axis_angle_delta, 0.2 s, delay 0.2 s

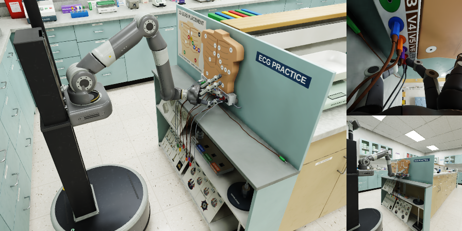R 728 -147 861, 84 -54 -7, -4 -18 98, 4, tips 0 -15 175, 30 127 155, 0 13 178, -30 125 156. Base. Camera 5 -1159 1580, 33 76 -56, 91 -42 -2

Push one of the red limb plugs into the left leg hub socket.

position: 0.4 0.1 0.0; rotation: -0.27 -0.70 0.66 0.3; gripper: 3.6; thumb: 0.0 -1.7 0.1; index: 0.0 -0.2 0.2; middle: 0.0 1.9 0.0; ring: 0.0 -0.1 0.0
base: 0.0 0.0 0.0
